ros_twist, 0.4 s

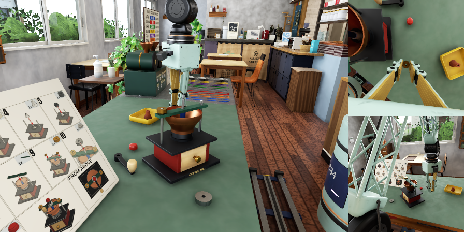R 633 -126 105, 1 -1 -100, 64 -76 1, 25. Camera 503 674 380, 17 -93 -34, -98 -19 2

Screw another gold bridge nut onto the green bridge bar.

twist: {linear: {x: -0.063, y: 0.080, z: 0.126}, angular: {x: 0.01, y: -0.02, z: 1.46}}
gripper: {position: 0.000}
